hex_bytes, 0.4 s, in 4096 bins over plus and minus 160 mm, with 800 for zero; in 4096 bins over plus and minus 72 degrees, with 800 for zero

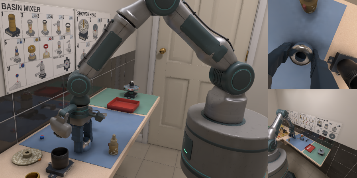R -169 457 698, -1 100 -1, -30 -1 -96, 58. Base. Camera 472, 2 30 95, 100 -7 0

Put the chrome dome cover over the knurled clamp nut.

7DE7C8681800800800780800800800
